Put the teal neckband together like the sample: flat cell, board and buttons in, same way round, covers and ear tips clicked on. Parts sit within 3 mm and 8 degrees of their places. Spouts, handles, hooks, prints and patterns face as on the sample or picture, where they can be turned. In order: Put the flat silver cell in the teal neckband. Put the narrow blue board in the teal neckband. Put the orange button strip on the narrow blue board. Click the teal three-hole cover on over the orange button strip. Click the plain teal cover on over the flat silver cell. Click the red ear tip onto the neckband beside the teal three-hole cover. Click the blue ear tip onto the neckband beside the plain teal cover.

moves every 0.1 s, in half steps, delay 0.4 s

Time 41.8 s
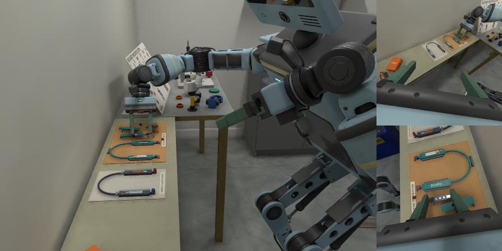C523 R457618503509583444401499484052e510569585 L524558396436559549566510574110e602584343

R501496496519442516500
R501496496514442514500
R501496496510440513500e490484466
R501498496508440512500
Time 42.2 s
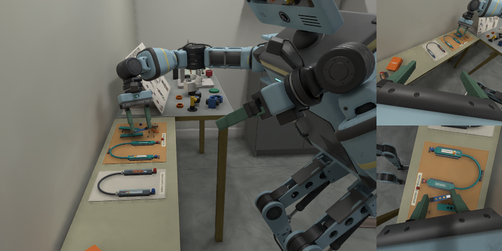C523 R457614501521592466416499446052e503563572 L524558396436559549566510575110e602584343

R501498496504440510500
R500498496503438508500
R500498496502438505500
R502500494501438503500e497492480
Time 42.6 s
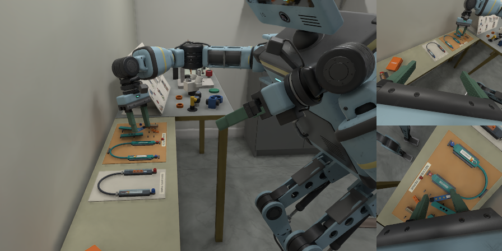C523 R458613501521597486448499415052e501560564 L524558396436559549566510575110e602584343

R502502494499438502500
R501500496500438500500
R501502496501438496500
R501502496502438494500
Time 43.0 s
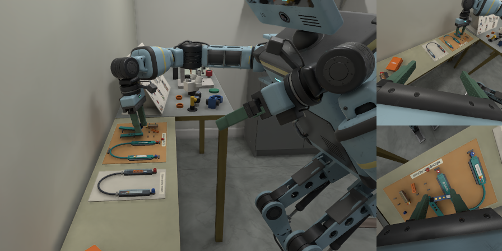C523 R458613500519598498491500400052e500559558 L524558396436559549566510575110e602584343

R502504494506438491500e497496464
R501504496508440490500
R501504496510440491500
R501504496513440490500
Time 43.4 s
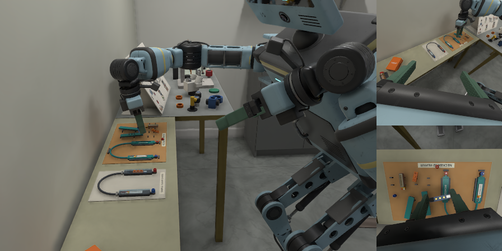C523 R458613499519598507537499407052e499558554 L524558396436559549566510575110e602584343

R502506494518442488500e503492449
R502506494522442489500e503484445
R501506496525444493500e503484449
R501508498526444493500
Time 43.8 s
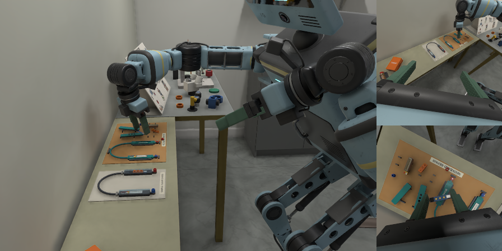C523 R459614498519596521575499433052e498558546 L524558396436559549566510575110e602585343

R501510496526446495500e507482462
R500510496524452499500e508476469
R501514498517466500500
R501518498509480499500
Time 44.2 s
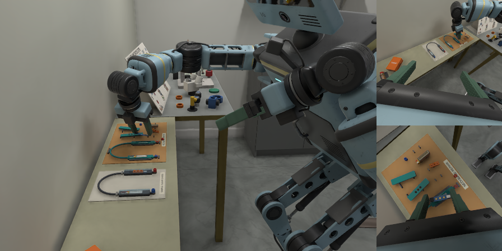C523 R459615497513590542596500471052e499555535 L524558396436559549566510575110e602584343

R500514500504490500500
hold
hold
hold
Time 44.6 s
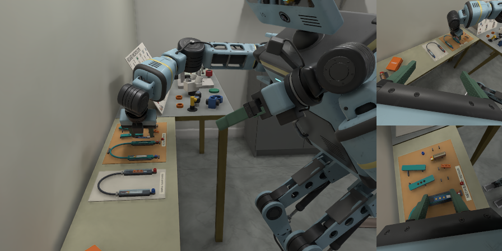C523 R459617496497581559600500505052e500552528 L524558396436559549566510575110e602584343

R499506502498502499500
R499512502
R499510502498502499500
hold
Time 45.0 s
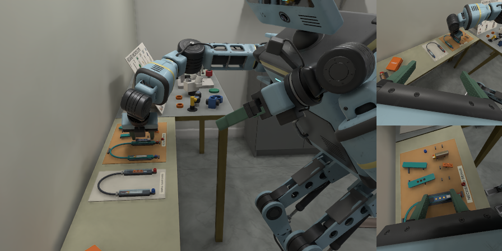C523 R459619496494580560599499510052e500553528 L524558396436559549566510574110e602584343

hold
hold
R500502500500500500490
R498504499502498501510
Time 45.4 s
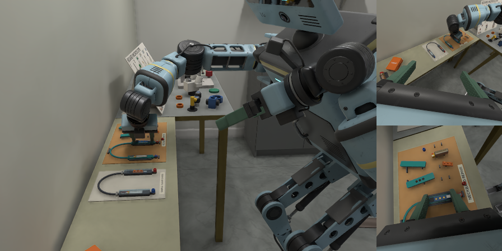C523 R459621497496580559600499509052e500554528 L524558396436559549566510575110e602584343

R498502499502498501505
R501502498500500500500
hold
hold
hold
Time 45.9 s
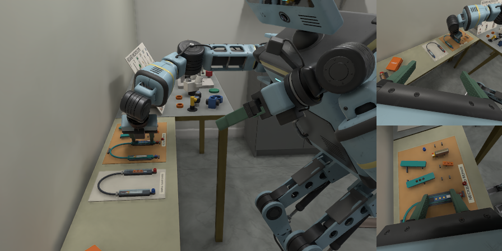C523 R459621497495580560600499509057e500555528 L524558396436559549566510574110e602584343

R500484500
R501468503500494500463
R505458515504476501500
R507460525506456502500
R510472530507444505500e501450563
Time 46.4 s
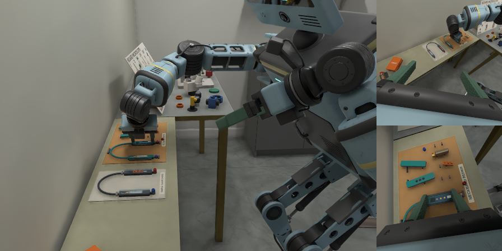C523 R459621496495580560600499509057e500555528 L524558396436559549566510574110e602584343

R509486532507440505500
R511496532507438505500
R511502532507438505500
R511502532504440506500
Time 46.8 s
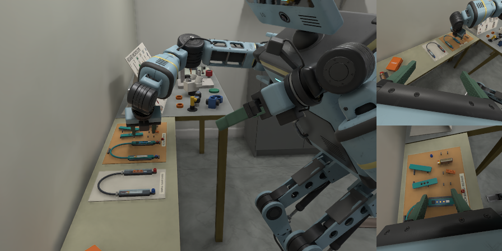C523 R460614499484579560596499527057e499548534 L524558396436559549566510574110e602585343

R509502532504440506500e518476580
R509504532503438508500e521494592
R511504532503438508500e526516607
R511504532501442507500e533534612
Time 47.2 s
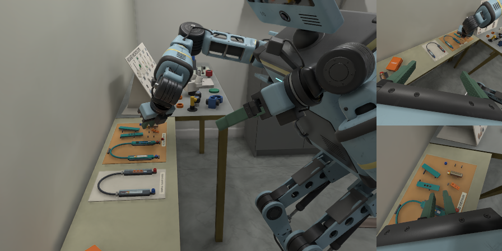C523 R462612506455575549574501567020e501541550 L524558396436559549566510574110e602584343

R509506527501448507500e537534601
R506516517500462504500
R503522510499480502500
R501516503499492502500
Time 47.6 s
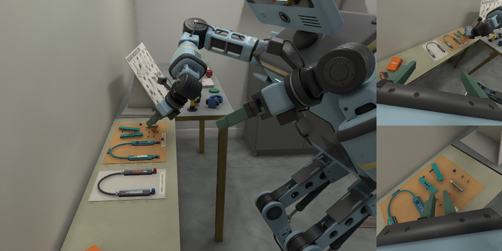C523 R464612513434571524536502593020e505540570 L524558396436559549566510574110e602585343

hold
hold
hold
R499510504502500501500
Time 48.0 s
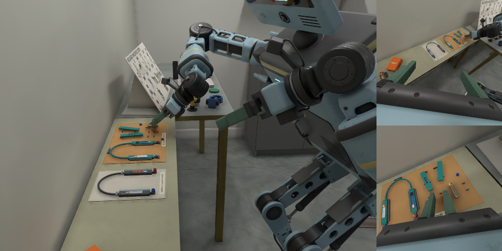C523 R465615517427569504508503600020e511546586 L524558396436559549566510574110e602585343

R500522504504502501500
R500526504504502501500
R500520500e495520496
Re498516499
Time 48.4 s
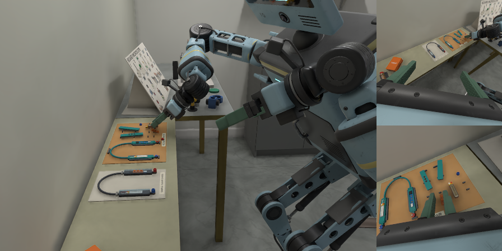C523 R466616517427568503507503600020e511546586 L524558396436559549566510575110e602585343

R499502502
R499500502
hold
R500500500500500500494
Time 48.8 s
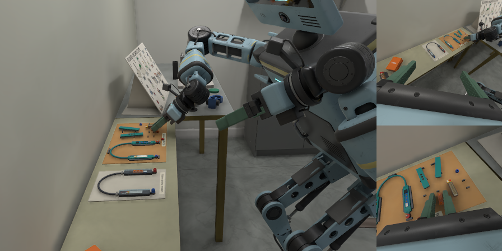C523 R466621518426567505508501600020e510550585 L524558396436559549566510575110e602584343

hold
hold
R500500500500500500495
hold
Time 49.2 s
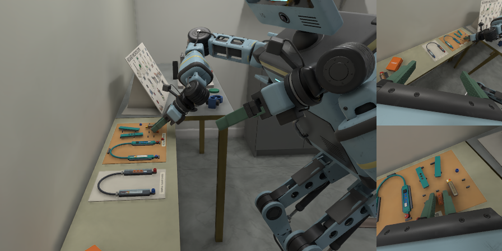C523 R466621518426567505508501600020e510550585 L524558396436559549566510574110e602585343

R500500500500500500497
hold
R500500500500500500497
R500500500500500500497
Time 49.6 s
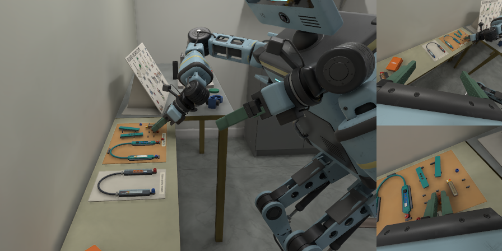C523 R466621518426567505508501600011e510550585 L524558396436559549566510575110e602585343

R500500500500500500497
R500500500500500500497
R500498500500500500497
R501486498500500500497
R500472496501500498497
R494464478499496491497
R484464455500490483497
R475480432501484475497
R471496417501482470497
R471508417501482470497
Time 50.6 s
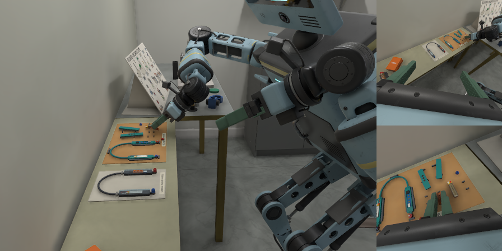C523 R466617517427568505507500600011e510549585 L524558396436559549566510574110e602585343

R474514429502484473497e477490435
R485522457502490484497e485500457
R492524482500496494497
R499520497
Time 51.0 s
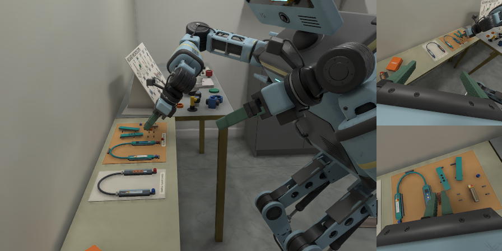C523 R460614502441581498496499600011e507544577 L524558396436559549566510575110e602585343

hold
hold
hold
R499504502
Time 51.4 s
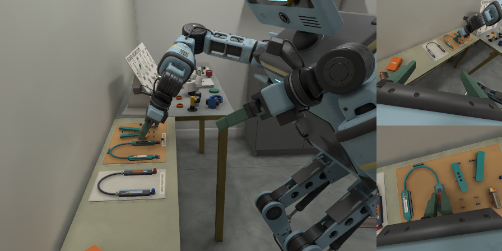C523 R457619494451587496490499599011e503544567 L524558396436559549566510574110e602585343

R499510502
R499512502
R499510502
R502506501
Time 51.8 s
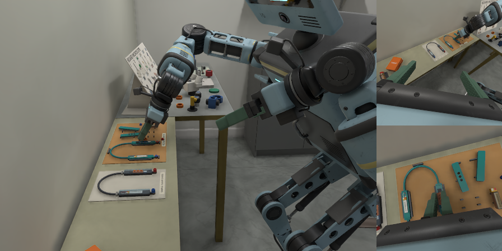C523 R457619494450587496490499599011e503544567 L524558396436559549566510575110e602585343

hold
R500502500
hold
R500500500500500500490
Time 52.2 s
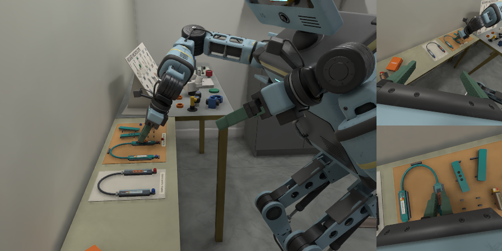C523 R457621494450587496490499599011e503545567 L524558396436559549566510575110e602585343

R500502500
R500502500498502499510
R500502500498502499507
hold
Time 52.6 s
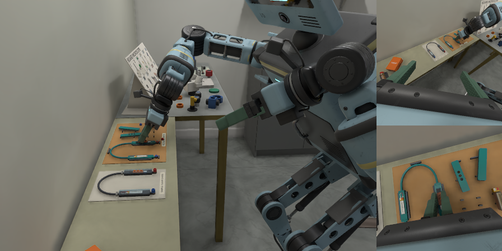C523 R457621494450587496490499599011e503546567 L524558396436559549566510575110e602585343

hold
hold
hold
R500484500
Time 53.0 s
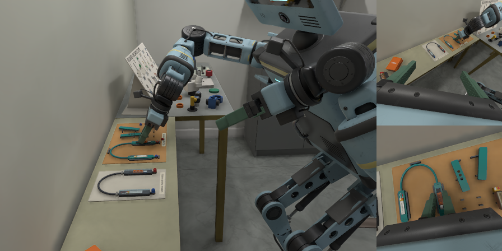C523 R457622494451587496491499600017e503546567 L524558396436559549566510574110e602585343

R497468503501498503509
R483456521499494513500
R467456541497488523500
R452476556496484531500e527500567
R448496561496484533500
R463516543497488525500
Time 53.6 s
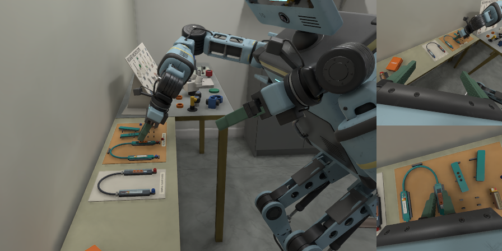C523 R457618495450586496490499600022e503545568 L524558396436559549566510574110e602585343

R481526520499494513500
R493518506
R497506501499500502500
R500500500
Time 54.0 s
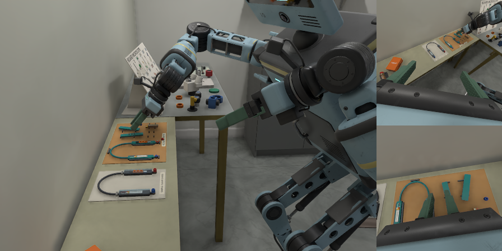C523 R448613505434574488480499598026e509545581 L524558396436559549566510574110e602585343

hold
R500502500
R500510500
R500520500
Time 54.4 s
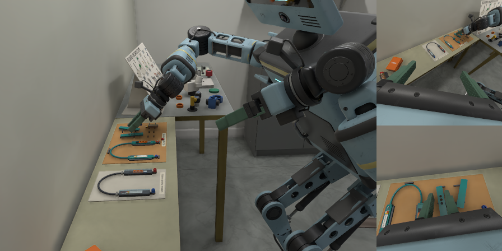C523 R445616508430570485478498597026e509548583 L524558396436559549566510575110e602585343

R500524500
R498520499
hold
hold
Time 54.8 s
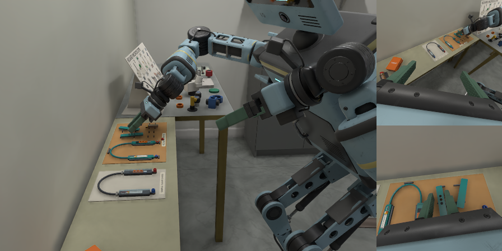C523 R445618508430570485478498597026e509549583 L524558396436559549566510574110e602585343

hold
R499500502501500498474
hold
R500500500500500500500
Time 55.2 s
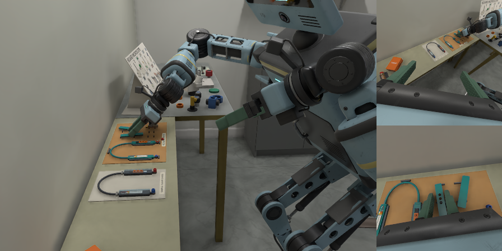C523 R445621508430570485478498597026e509551583 L524558396436559549566510575110e602585343

hold
hold
hold
R502486501
R506470496
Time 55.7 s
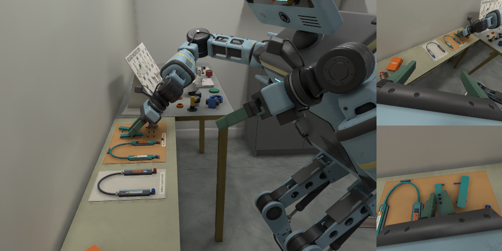C523 R445621508431571485478498597017e509551583 L524558396436559549566510575110e602585343

R520462478500506500500
R537468457500512500500
R548484444500516500500
R551502443500516500500e473494433
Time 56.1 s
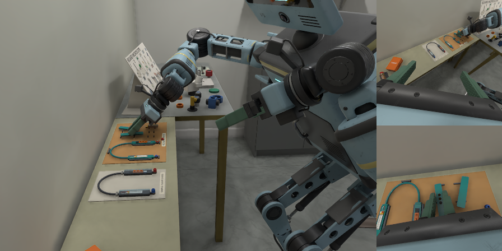C523 R445619508431571485478498597017e509550583 L524558396436559549566510574110e602585343

R536516458500512500500
R518522477500506500500
R507518492500502500500
hold
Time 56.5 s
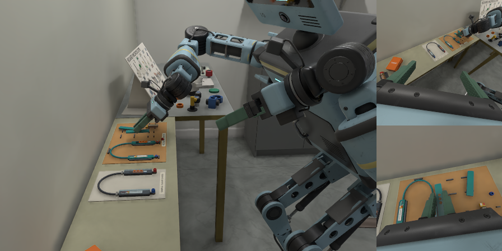C523 R453614499430570491486499599017e506547577 L524558396436559549566510575110e602585343

hold
hold
R498506499
R498512499501500498500
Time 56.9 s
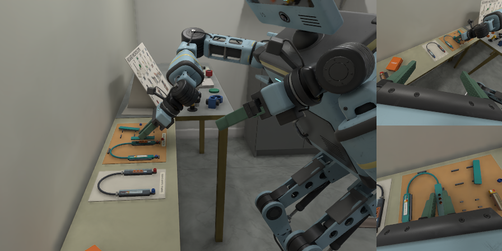C523 R457617494429570495491498600017e503548569 L524558396436559549566510574110e602584343

R500514500
R500512500500500500510
R500508500500500500507
hold
hold
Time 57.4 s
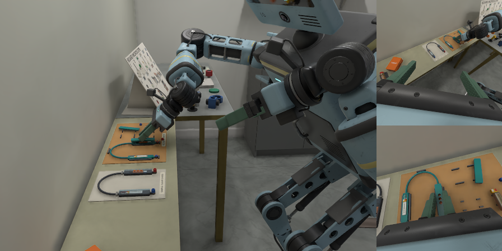C523 R457619494430571495491498600017e503549568 L524558396436559549566510575110e602584343

R500498500
R500492500
R502488501
R502490501
R500496500499500502500
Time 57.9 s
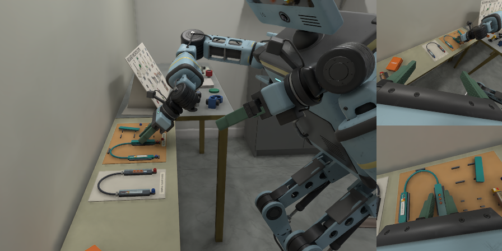C523 R457620494430571495491498600024e503550568 L524558396436559549566510574110e602584343

hold
R500502500500500500485
R500500500
hold
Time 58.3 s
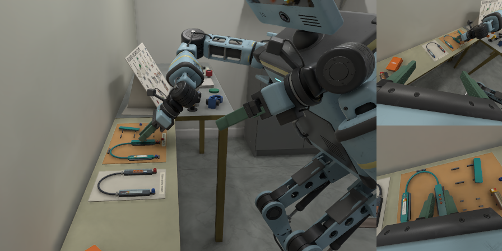C523 R458618494430571495491498600024e503549569 L524558396436559549566510574110e602584343

hold
hold
R500508500
R500516500
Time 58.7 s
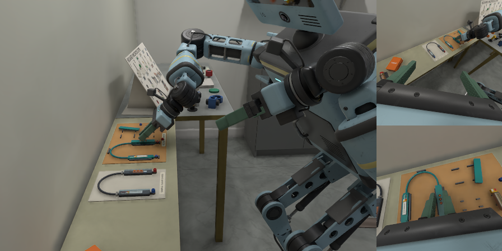C523 R457618494429571495491498600011e503549569 L524558396436559549566510574110e602584343

R499524502
R500530504
R501540507
R503550510
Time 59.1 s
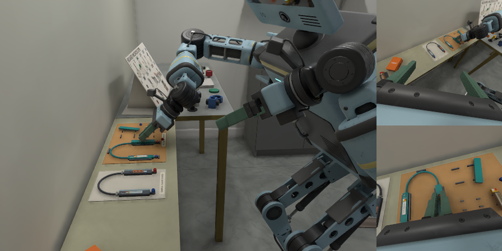C523 R457619494429571495491498600008e503550569 L524558396436559549566510575110e602584343

R503552510
hold
hold
R505544509
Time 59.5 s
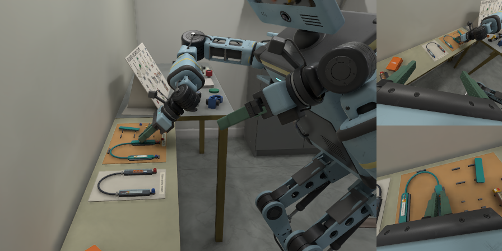C523 R457620494427568494490499600008e503551569 L525558396435558549566510575110e602584343

R504534506
R505522504e499496493
R506510500
R507500499
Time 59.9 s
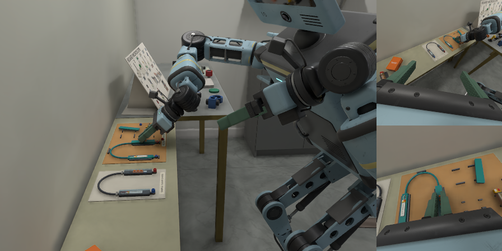C523 R457620494426567493491499600008e503552569 L525558396435558549566510575110e602585343

R505492498500500494515
hold
hold
hold
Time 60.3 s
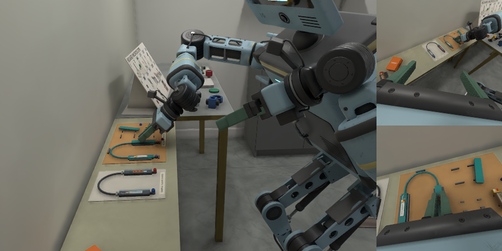C523 R457620494428569494491498600008e503550568 L524558396436559549566510574110e602585343

hold
R500504500
R500510500
R500510500
hold
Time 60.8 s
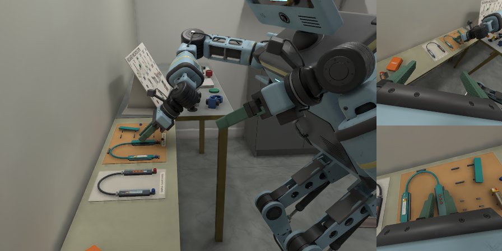C523 R457619494429571494491498600023e503549569 L524558396436559549566510575110e602585343

hold
R500500500500500500490
hold
hold
